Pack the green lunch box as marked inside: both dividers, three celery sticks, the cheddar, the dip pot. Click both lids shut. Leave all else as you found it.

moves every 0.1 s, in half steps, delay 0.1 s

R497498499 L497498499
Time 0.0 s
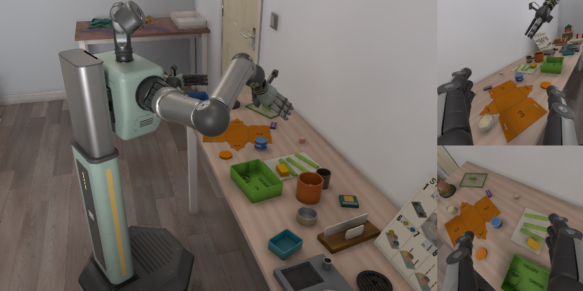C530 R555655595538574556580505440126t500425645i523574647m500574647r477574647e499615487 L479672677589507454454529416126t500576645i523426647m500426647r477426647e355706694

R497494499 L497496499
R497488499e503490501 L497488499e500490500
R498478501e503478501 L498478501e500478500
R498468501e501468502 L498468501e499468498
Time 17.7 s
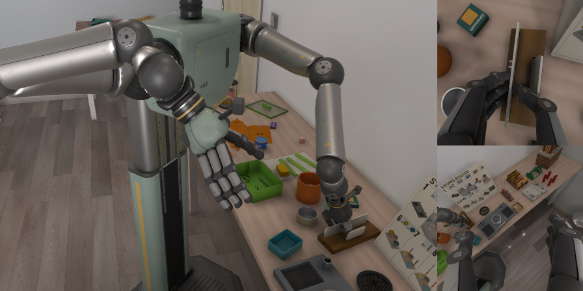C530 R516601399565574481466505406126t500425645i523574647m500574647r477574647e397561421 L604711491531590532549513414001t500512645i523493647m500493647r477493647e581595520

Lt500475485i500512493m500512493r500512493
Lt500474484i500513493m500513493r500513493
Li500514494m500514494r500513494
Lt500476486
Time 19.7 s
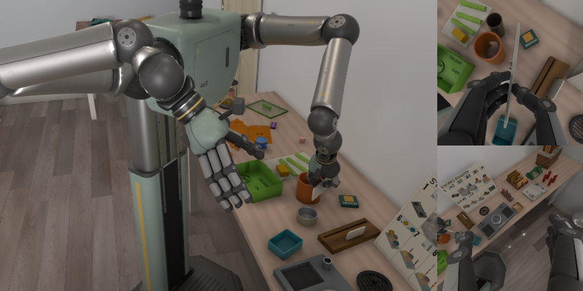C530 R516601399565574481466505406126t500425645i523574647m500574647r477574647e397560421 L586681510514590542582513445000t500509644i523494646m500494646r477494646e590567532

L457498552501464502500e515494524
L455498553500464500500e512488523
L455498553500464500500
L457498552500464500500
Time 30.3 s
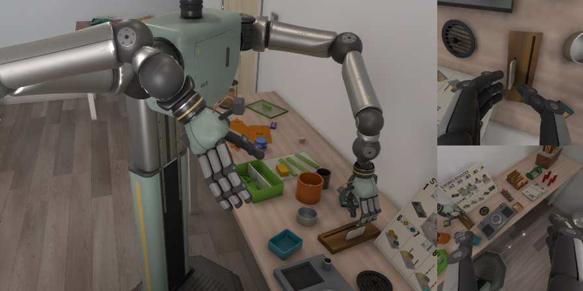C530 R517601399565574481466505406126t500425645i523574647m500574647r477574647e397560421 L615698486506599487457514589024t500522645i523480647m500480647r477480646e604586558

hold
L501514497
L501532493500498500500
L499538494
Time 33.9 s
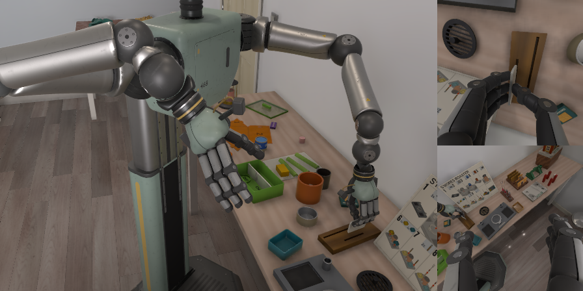C530 R517601399565574481466505406126t500425645i523574647m500574647r477574647e397560421 L615697484507599486456515589000t500510644i523494646m500494646r477494646e604586557

L501394502e502438512
L499398503e499438512
L496396502e497440511
L487404500
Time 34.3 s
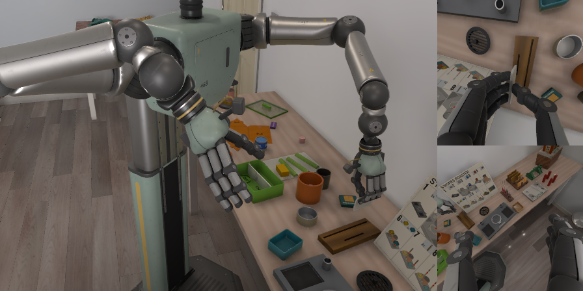C530 R517601399565574481466505406126t500425645i523574647m500574647r477574647e397560421 L615674484507599486456515589000t500510644i523494646m500494646r477494646e604572562

L459424495500504500500
L428452488503506501500
L408476483503508501500
L402496481500508500500
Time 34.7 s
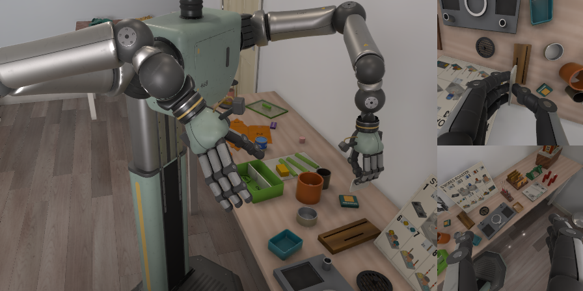C530 R517600399565574481466505406126t500425645i523574647m500574647r477574647e397560421 L604657482506599487459515590000t500510644i523494646m500494646r477494646e603563560

L402514481498506501500e489502463
L415528484499506503500e488512456
R500498504 L446558492e494536463
L476586497500502500500e499554471
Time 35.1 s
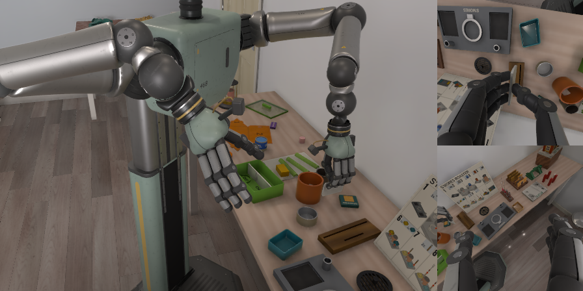C530 R516601399565574481466505406126t500425645i523574647m500574647r477574647e397561421 L585660477505599486463515592000t500510644i523494646m500494646r477494646e601564554

L494592501e500560479
L497582504e499552485
L500562504
L499538503
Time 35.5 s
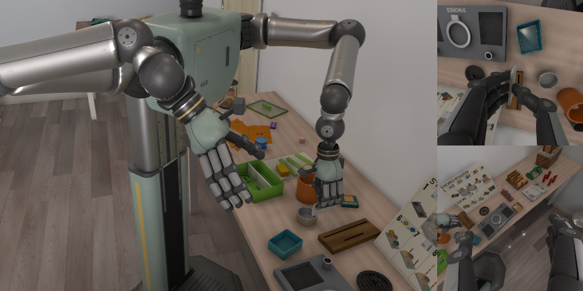C530 R517601399565574481466505406126t500425645i523574647m500574647r477574647e397560421 L582679477505599487464514592000t500510644i523494646m500494646r477494646e601576549

L499518503
hold
hold
hold
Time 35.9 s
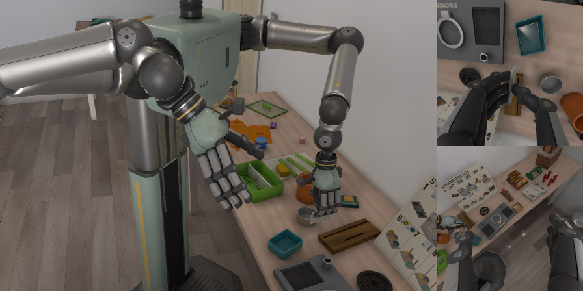C530 R516601399565574481466505406126t500425645i523574647m500574647r477574647e397561421 L582685477505599487464514592000t500510644i523494646m500494646r477494646e601579548

B498501500
B491504501
B482508502
B472512503
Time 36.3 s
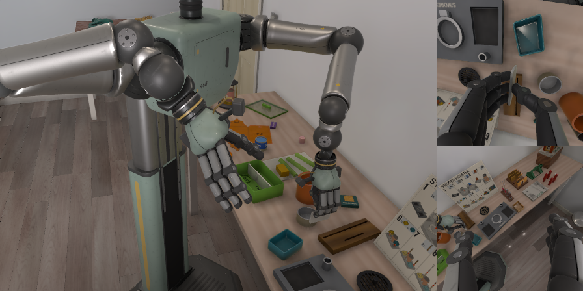C530 R516601400565574481466505406126t500425645i523574647m500574647r477574647e396561422 L582685478505599487464514592000t500510644i523494646m500494646r477494646e600579550

B464515504
B456519505
B450522505
B444524506
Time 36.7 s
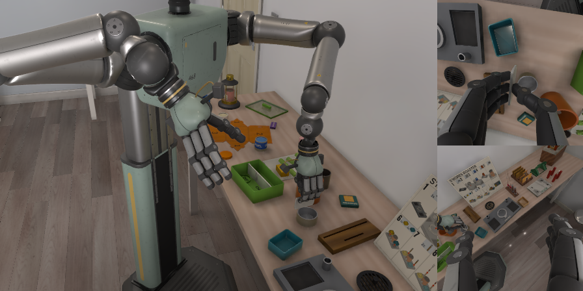C530 R507600418565574482468505405126t500425645i523574647m500574647r477574647e388560436 L572685496506599487463515592000t500510644i523494646m500494646r477494646e591579565

B442525507
B439526507
B439526507
B439525507
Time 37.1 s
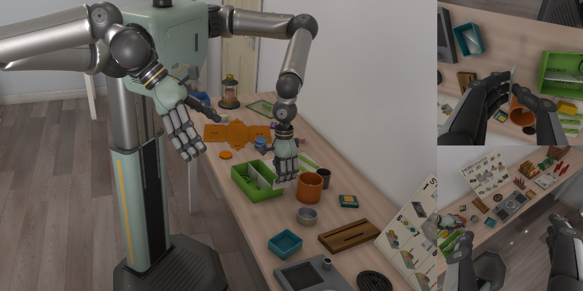C530 R492601445566574483470505405126t500425645i523574647m500574647r477574647e371561463 L555685525506599487461514591000t500510644i523494646m500494646r477494646e570579598

B443524506
Li500514494m500514493r500512495 B447523505
B451521505
B457519505
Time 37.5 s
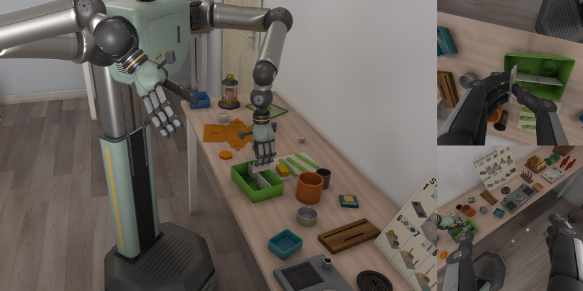C530 R480601465566573484471505404126t500425645i523574647m500574647r477574647e362561478 L542685546506599487459515590000t500510644i523495646m500495646r477494646e558579615

B465515504
B474511503
B483507502
B493504501
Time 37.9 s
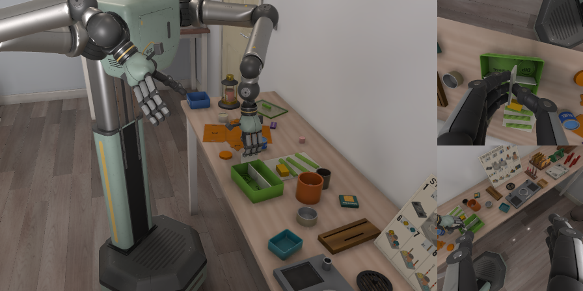C530 R473600479566573485472505404126t500425645i523574647m500574647r477574647e353561491 L533685560506599487458515590000t500510644i523495646m500495646r477494646e548579631

hold
L502500499
hold
hold
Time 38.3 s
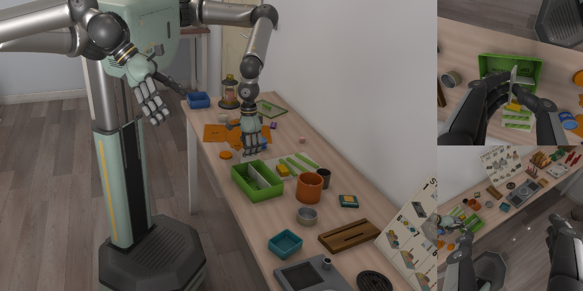C530 R474601478566574485473505404126t500425645i523574647m500574647r477574647e352561492 L534685560506599487458514590000t500510644i523495646m500495646r477494646e547579633

hold
hold
hold
hold
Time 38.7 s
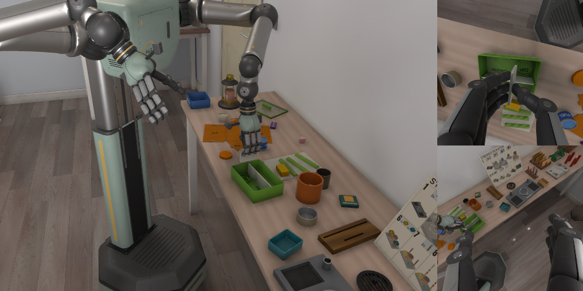C530 R472600479566573485473505404126t500425645i523574647m500574647r477574647e352561493 L533685561506599487458515590000t500510644i523495646m500495646r477494646e547579633

hold
L501510502
L500522500
L502534499
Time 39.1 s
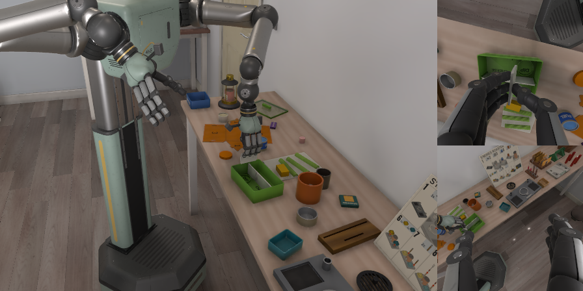C530 R473601479566574485473505404126t500425645i523574647m500574647r477574647e352561493 L534687560506599487458514590000t500510644i523495646m500495646r477494646e547580633

L502540499
L503534496
L502524499
L501512502
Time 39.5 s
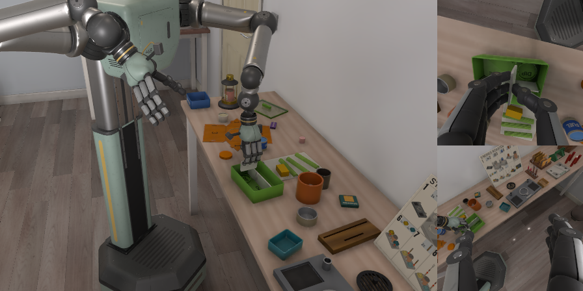C530 R473601479566574485473505404126t500425645i523574647m500574647r477574647e352561493 L534694559506599487458514590000t500510644i523495646m500495646r477494646e546586631

hold
hold
hold
L500502500495500498500
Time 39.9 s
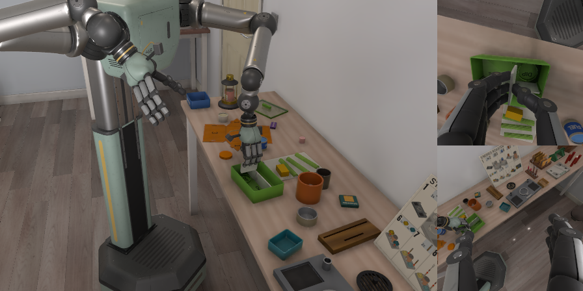C530 R473601479566574485473505404126t500425645i523574647m500574647r477574647e352561493 L534696559506599487458514590000t500510644i523495646m500495646r477494646e546587631

L500508500491498496500
L499512503491498496500
L499514503492498497500
L499516503495498498500
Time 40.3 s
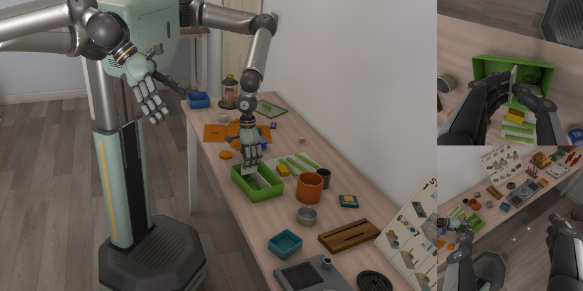C530 R473601479566574485473505404126t500425645i523574647m500574647r477574647e352561493 L534698559509598481457521588000t500510644i523495646m500495646r477494646e547589634

L498516501e498508496
L501510502e498504496
L499504503e499502498
Le500502500
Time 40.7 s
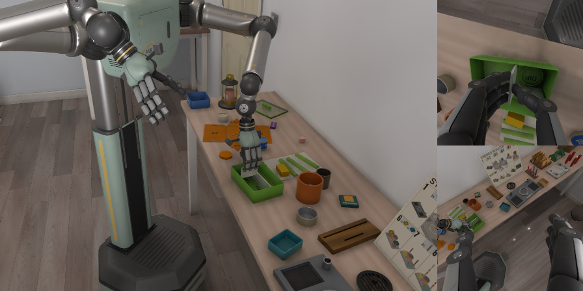C530 R473601479566574485473505404126t500425645i523574647m500574647r477574647e352560493 L534701559509598480457522588000t500510644i523495646m500495646r477494646e546590634

hold
L499502503
L499512503
L499526503
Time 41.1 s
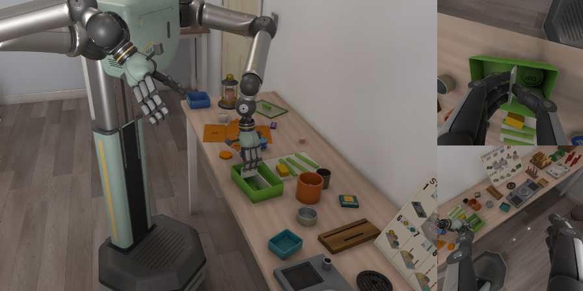C530 R473601479566574485473505404126t500425645i523574647m500574647r477574647e352561493 L534701559509598480457522588000t500510644i523495646m500495646r477494646e546591634

L499536503
L499540503
L499534503e493522490
L499528503e494512489
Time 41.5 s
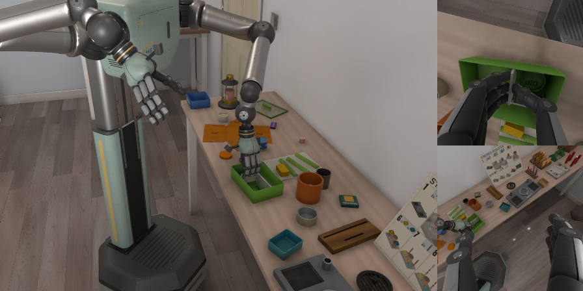C530 R473601479566574485473505404126t500425645i523574647m500574647r477574647e352561493 L534708559509598480457522588000t500510644i523495646m500495646r477494646e545595633

L499522503e495514496
L499518503e496514497
hold
Lr500513493
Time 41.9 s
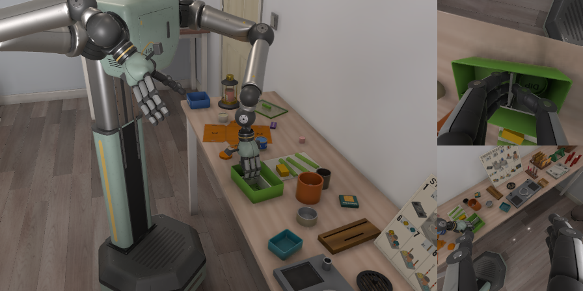C530 R472601479566573485473505404126t500425645i523574647m500574647r477574647e352561493 L534711559510597480457523588000t500510643i523495646m500494646r477494646e545597632

L499506503
L499500503
hold
hold
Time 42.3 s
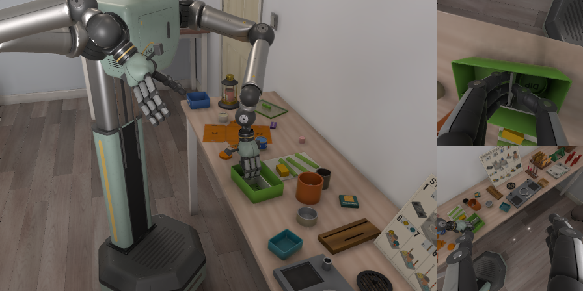C530 R473601479566574485473505404126t500425645i523574647m500574647r477574647e352561492 L534711559509598480457522588000t500510643i523495646m500494646r477494646e545597632

hold
Lt500487494i500507497m500507497r500507497
Lt500501500i500501500m500501500r500501500
Li500499500m500499500r500499500
hold
Lt500500499i500499500m500499500r500499500
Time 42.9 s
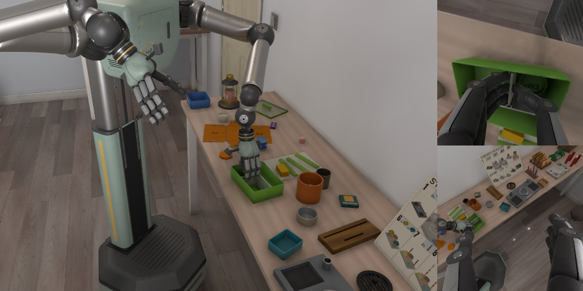C530 R473601479566574485473505404126t500425645i523574647m500574647r477574647e352561493 L534711559509598480457522588001t500512644i523493647m500493646r477493646e545597632

Lt500501500i500499500m500499500r500499500
Lt500505500i500495500m500495500r500495500
Lt500508501i500490500m500491500r500492500
Lt500508501i500492500m500493500
Lt500504501
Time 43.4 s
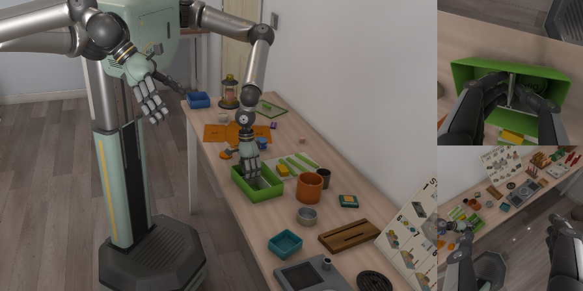C530 R473601479566574485473505404126t500425645i523574647m500574647r477574647e352561493 L534711559509598480457522588012t500517644i523487647m500487646r477487646e545597632

Lt500500501m500498500
hold
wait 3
L499480503t500503500i500496500m500496500r500496500
L499460503t500507500i500493500m500493500r500493500
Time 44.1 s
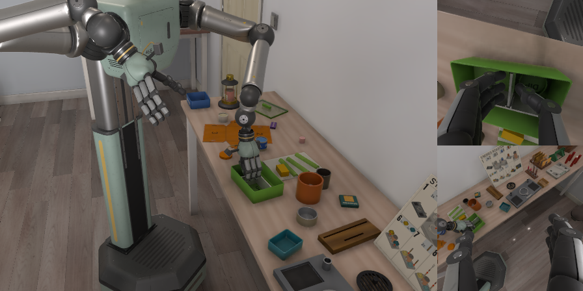C530 R473601479566574485473505404126t500425645i523574647m500574647r477574647e352561493 L534711559509598480457522588016t500518645i523484647m500484646r477484646e545597632

L502436504t500510500i500490500m500490500r500490500e510458511
L506422508t500512500i500489500m500488500r500489500e511446512
L524420519501498502500t500513500i500488500m500488500r500488500
L544430533504498503500t500513500i500488500m500488500r500488500
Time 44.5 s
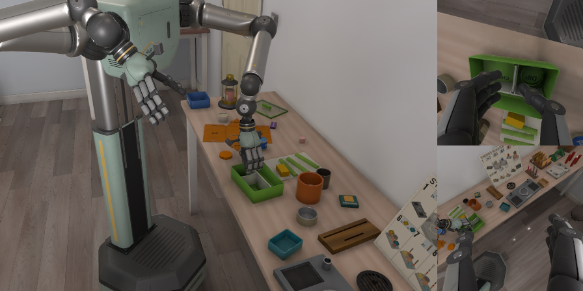C530 R473601479566574485473505404126t500425645i523574647m500574647r477574647e352561493 L536697559509598480457522588037t500528645i523473647m500473647r477473646e548586636

L567458546506496503500t500513500i500488500m500488500r500488500
L581484555507494505500t500513500i500488500m500488500r500488500
L584498557507494505500t500513500i500487500m500487500r500487500e508486537
L584500557508494503500t500513500i500487500m500488500r500487500
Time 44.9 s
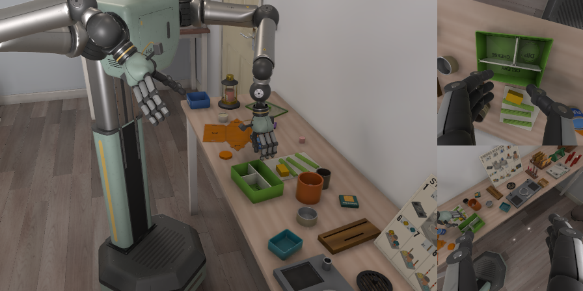C530 R473601479566574485473505404126t500425645i523574647m500574647r477574647e352561493 L548689568507598484454518587061t500540645i523461647m500461647r477461646e550582645

L584498557508494503500t500513500i500487500m500488500r500487500
L583498558508494503500t500513500i500488500m500488500r500488500
L585498559506494503500t500514500i500488500m500488500r500488500
L585498559506494503500t500513500i500488500m500488500r500488500e500496509
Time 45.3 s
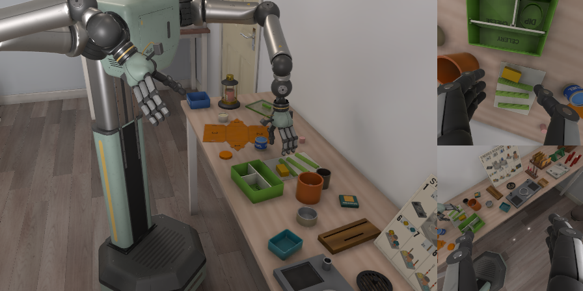C530 R473601479566574485473505404126t500425645i523574647m500574647r477574647e352560493 L569689582505599491449510585093t500556646i523445647m500445647r477445647e551580652

L586500561509494504500t500514500i500488500m500488500r500488500e499496494
L583500556508494503500t500511499i500489499m500490500r500491500e500500487
L581508555506494503500t500509500i500491499m500492500r500492500
L577518552506494503500t500505500m500494500r500494500
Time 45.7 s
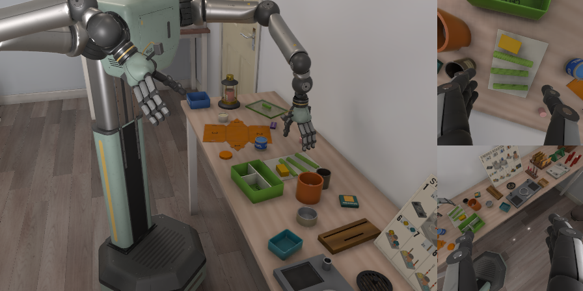C530 R473601479566574485473505404126t500425645i523574647m500574647r477574647e352561493 L588689595502600497445504583121t500570645i523430647m500431647r477431647e551580651

L556542543505496502500t500505500i500497500
L534560525503498501500e490562464
L513554511
L501538506
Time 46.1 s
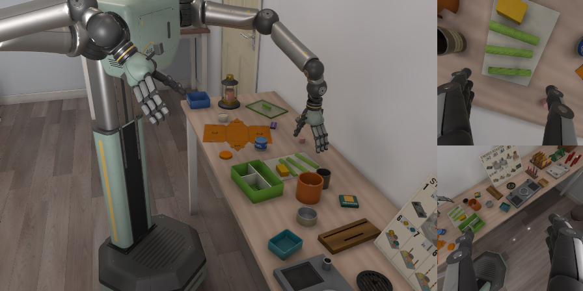C530 R473601479566574485473505404126t500425645i523574647m500574647r477574647e352561493 L599698602499600500443500582126t500575645i523426646m500426647r477426647e550588646

L499518503
hold
hold
hold
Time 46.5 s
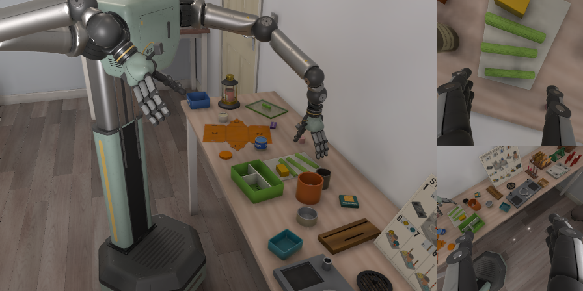C530 R473601479566574485473505404126t500425645i523574647m500574647r477574647e352560493 L599703603500600500443500582126t500576645i523426647m500426647r477426647e549593644

L499518503
L502538504502500499500
L502550504
L501552502
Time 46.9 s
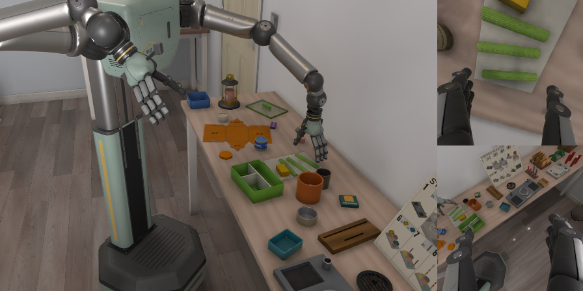C530 R473601479566574485473505404126t500425645i523574647m500574647r477574647e352561493 L600710603500600501443499582126t500576645i523426647m500426647r477426647e547599640

L500544504
L498530505
L497516504499498498500
hold
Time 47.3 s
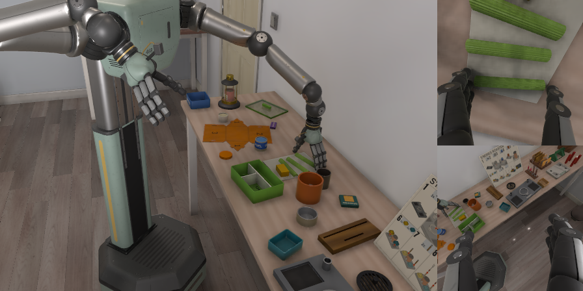C530 R473601479566574485473505404126t500425645i523574647m500574647r477574647e352560493 L600718603500600501443500582126t500576645i523426647m500426647r477426647e544605636

L497498504500500500500
hold
hold
hold
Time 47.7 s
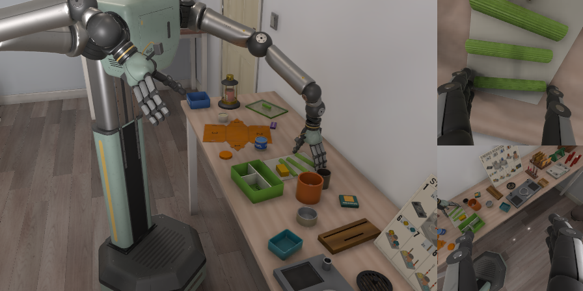C530 R473601479566574485473505404126t500425645i523574647m500574647r477574647e352560493 L600718603500600501442500582126t500576645i523426647m500426647r477426647e544606636

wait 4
Lt500496500i500504500m500503500r500504500
Lt500495500i500505500m500505500r500505500
Li500505500
Lt500497499i500504500m500504500r500504500
Lt500499500i500500501m500500501r500499500
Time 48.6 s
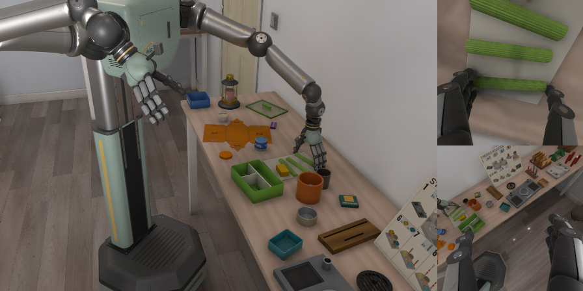C530 R473601479566574485473505404126t500425645i523574647m500574647r477574647e352561493 L600718603500600501442500582125t500572645i523431647m500430647r477431647e544606636

Lt500496502i500501501m500502501r500501501
Lt500493503i500503501m500504502r500502501
Lt500492503
Li500504500m500506501r500504500
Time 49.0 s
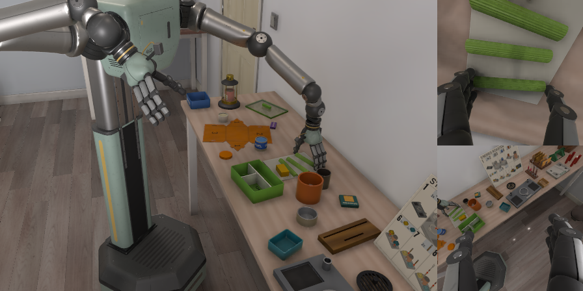C530 R473601479566574485473505404126t500425645i523574647m500574647r477574647e352561493 L600718603500600501442500582124t500571646i523432648m500429647r477432648e544606636

Lm500508502
L497500504t500494501r500502500
Lt500493501m500508502
Lr500501500
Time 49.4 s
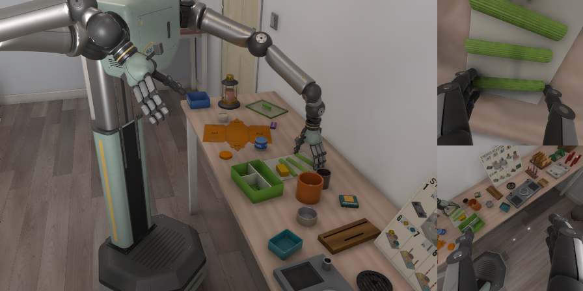C530 R473601479566574485473505404126t500425645i523574647m500574647r477574647e352561493 L600718603500600501442500582121t500568646i523435647m500430647r477436648e544606636

L497490504t500493501i500502500m500509502r500502500
L497472504i500503500
L496448502
L497422504t500493501i500502500m500510502r500501500
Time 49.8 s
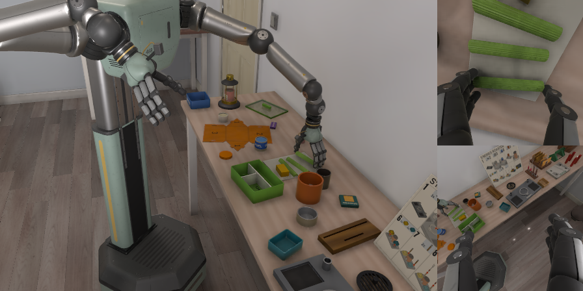C530 R473601479566574485473505404126t500425645i523574647m500574647r477574647e352561493 L600712603501600501442500582119t500567646i523438647m500430647r477438648e546600640

L497408504
L496398502t500494501m500508501e514426531
L482406491t500497500m500507501
L458420472501504502500t500499500i500499500r500499499
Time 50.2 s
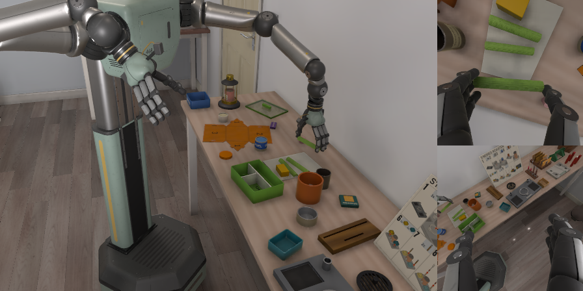C530 R473601479566574485473505404126t500425645i523574647m500574647r477574647e352561493 L599692602501600500442500582119t500567646i523439647m500430646r477438648e550585648

L436448455501506502500i500498500m500506502r500498500
L422476446500506500500t500499500r500497499
L416494443500508500500t500499500i500498499m500504501e499490480
L415498441498508501500
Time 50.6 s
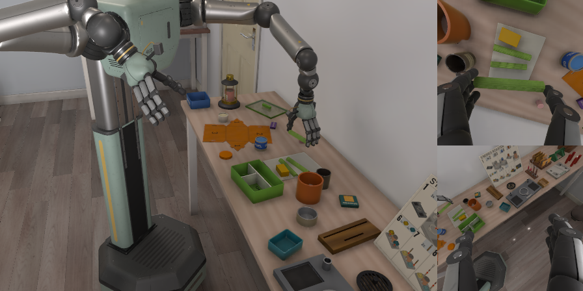C530 R473601479566574485473505404126t500425645i523574647m500574647r477574647e352561493 L585685592501600501446500584120t500569645i523437647m500431646r477436647e551580649

L417500440499508503500t500499501
L417500442501506502500i500499500r500499500
L416498443500506500500t500499501m500503501
L415498441498508501500i500499500e489500454
